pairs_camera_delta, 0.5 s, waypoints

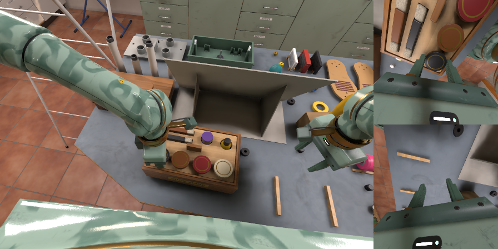R 318 86 474, -1 52 86, -25 -83 50, 51. L -74 86 506, -1 52 85, 5 85 -52, 50. Base. Head 6 59. Camera 571, 0 -52 -86

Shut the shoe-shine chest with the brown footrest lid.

R: position x=+0 y=-1 z=+0 | L: position x=-1 y=+0 z=-1 rotation rx=-0.3 ry=-0.1 rz=-0.2 grip=+10 | base forward=+0 left=+0 turn_left=+0.0
